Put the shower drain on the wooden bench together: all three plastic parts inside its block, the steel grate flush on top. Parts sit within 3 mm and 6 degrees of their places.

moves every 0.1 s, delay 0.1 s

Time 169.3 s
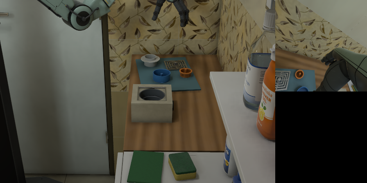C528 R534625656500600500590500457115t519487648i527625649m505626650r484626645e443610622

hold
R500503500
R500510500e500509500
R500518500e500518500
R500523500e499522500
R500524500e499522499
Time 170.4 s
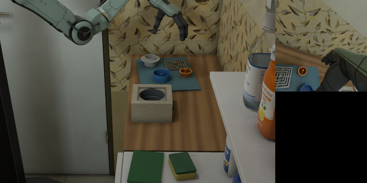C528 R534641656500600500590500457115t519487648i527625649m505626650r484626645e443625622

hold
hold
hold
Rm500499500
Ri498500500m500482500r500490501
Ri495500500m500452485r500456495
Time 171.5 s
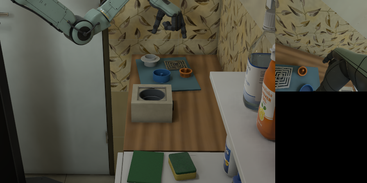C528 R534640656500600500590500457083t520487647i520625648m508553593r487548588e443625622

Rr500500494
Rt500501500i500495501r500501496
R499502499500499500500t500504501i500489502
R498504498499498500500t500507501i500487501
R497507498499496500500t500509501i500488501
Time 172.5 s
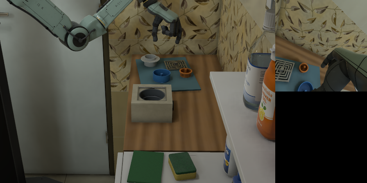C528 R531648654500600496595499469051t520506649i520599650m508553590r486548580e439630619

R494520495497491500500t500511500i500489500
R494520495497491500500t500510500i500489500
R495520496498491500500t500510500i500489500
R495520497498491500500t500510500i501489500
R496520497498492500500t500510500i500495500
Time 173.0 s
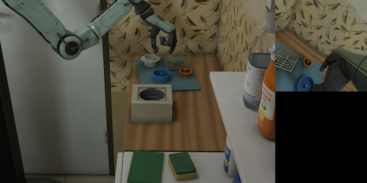C528 R528659651501600491599498486026t519522649i520582650m508552590r486548580e432636613

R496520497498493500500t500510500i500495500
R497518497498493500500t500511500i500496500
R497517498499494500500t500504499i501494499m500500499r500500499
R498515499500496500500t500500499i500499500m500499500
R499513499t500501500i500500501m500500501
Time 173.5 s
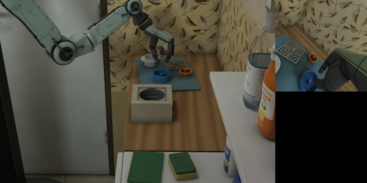C528 R527669650502599488600498499009t519535648i521573650m508553589r486548580e427640609

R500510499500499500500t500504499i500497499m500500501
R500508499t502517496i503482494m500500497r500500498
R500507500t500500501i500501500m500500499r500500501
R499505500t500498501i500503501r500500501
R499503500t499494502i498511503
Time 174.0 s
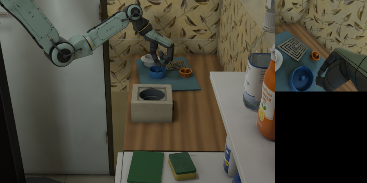C528 R527674649502599488600498501000t520542647i522567649m508552588r486548579e425641607

Ri499504501m500500501
hold
hold
R495499509
R490498519499499500500
R487498527499498500500
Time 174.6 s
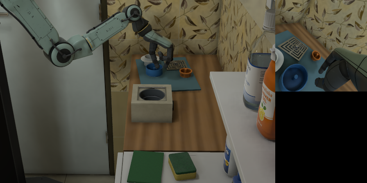C528 R526675651502599488600498500006t519538648i521574650m508552590r486548580e425641608

R485499531500497500500
R488500525500497500500
R492500516500498500500
R496500507
R499500502500499501500
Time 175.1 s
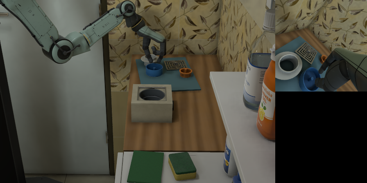C528 R519674664503599487600498505006t519538648i521574650m508552590r486548580e423640613

hold
hold
R500508500501500500500
R499515500
R499518500
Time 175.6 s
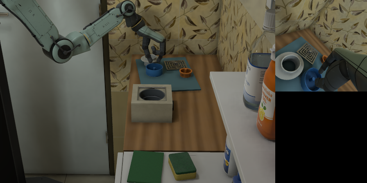C528 R519676664502599488600499506006t519538648i521574650m508552590r486548580e423640613

R500518500500500499500
R500514500
R500509500
R500504500
hold
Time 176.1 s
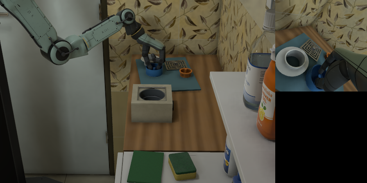C528 R519684665503599488600498505006t519538648i521574650m508552590r486548580e422641612

hold
Rt500503500i501496500
Rt500505500i501495500
Ri501494500
Rt500504500i500494500
Rt500501499i500497499
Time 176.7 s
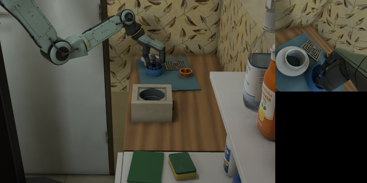C528 R519684665503599488600498506001t520541649i522570651m508552590r486548580e422641612

Rt501507498i501492497m500500498r500500498
Rt501513496i502487495m500499496r500500496
Rt502516495i503486495
R500495500m500500496r500500496
R500486500i503486495m500500496r500500497
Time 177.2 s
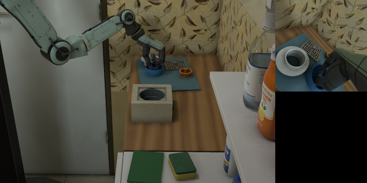C528 R519684664503599488600498506000t519542648i522568650m508552586r486548576e421641612

R500474500m500500496r500500497
R500463499m500500496r500501497
R499457493500501500500
R499457483m500500496r500501497
R498466470500502501500
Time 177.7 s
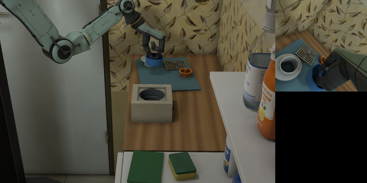C528 R519669663503599488600497505000t519543648i523568650m508552580r486549572e423640613

R498480458500503501500m500501497r500501497
R497492451499504501500
R497497448499505501500
R497500449499505500500t503514496m500501499r500501499
R497501449499505500500
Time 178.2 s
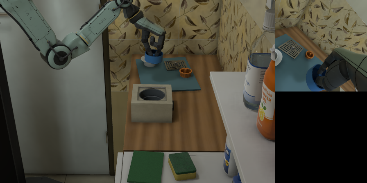C528 R517658641502599489600498499000t519543648i523568650m508553577r486550568e422643604

R496500449500505501500
R497500450500506501500
R497500449499506500500
R496500450499505500500
R496500450499505500500
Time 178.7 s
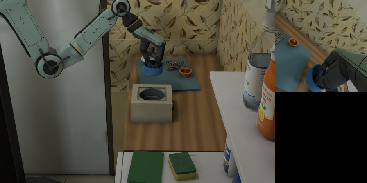C528 R516659613501599489599498489000t519543648i523568650m508554576r486551567e416647593

R497500451499505500500
R498501455499505500500
R497504463499504501500
R498506473499503500500t504514496
R499508484500502500500
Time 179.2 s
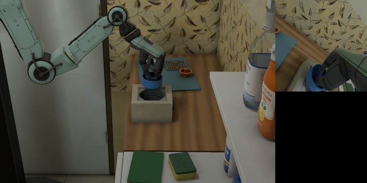C528 R514660588499599488598499481000t519543648i523568650m508554576r486551567e413649586

R499507493500502500500
hold
R500501500499500500500
hold
hold
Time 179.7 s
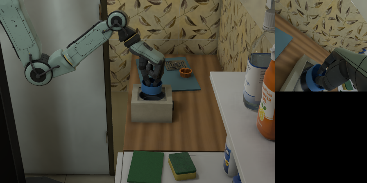C528 R514662583499599488598499478000t520543648i523568650m508554576r486551567e411649585

Rt504514495m499497499r500498501
hold
hold
Rm500498501r500498501
hold
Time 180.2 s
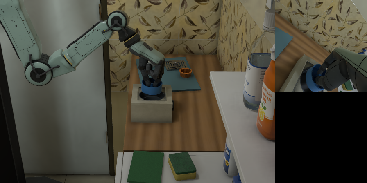C528 R514662583499599488598499478000t521543648i523568650m507551575r486549568e411649585

hold
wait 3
R500508499500500499500
R501516498499500498500
R500521499
R500520500
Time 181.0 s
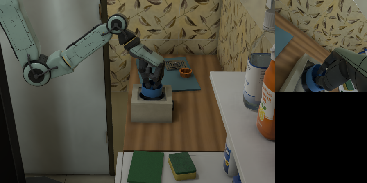C528 R514666583500599487598497478000t521543648i523568650m507549576r486548569e408650585

R499516500500500499500
R500510500
R500505500
hold
hold
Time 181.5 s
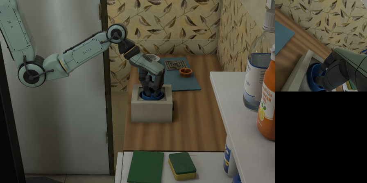C528 R514673583501599487598496478000t521543648i523568650m507549576r486548569e405651584

hold
R500500500
R500501500
R500502499
R500504499
R500505500
R499505500
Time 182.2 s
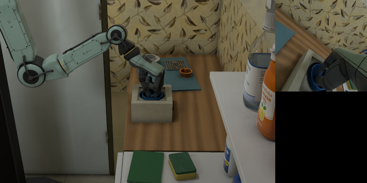C528 R514675583501599487598496478000t521543648i523568650m507549576r486548569e404651584

R499505500
R500505500
R500505500
R500505500
R500505500500500501500
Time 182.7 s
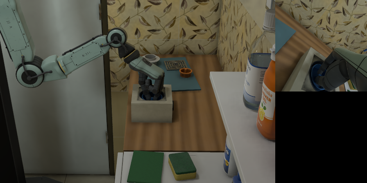C528 R514677583501599487598496478000t521543648i523568650m507549576r486548569e403651584

R500505500
R500505500500500501500
R500505500
R500505500
R500506500501500500500
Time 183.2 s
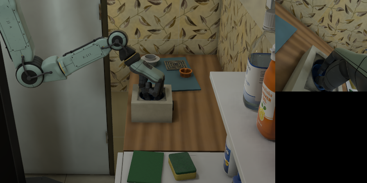C528 R514680583500599487598498478000t521543648i523568650m507549576r486548569e403651584

R500505500
R500505500500500500500
R500504500
hold
hold
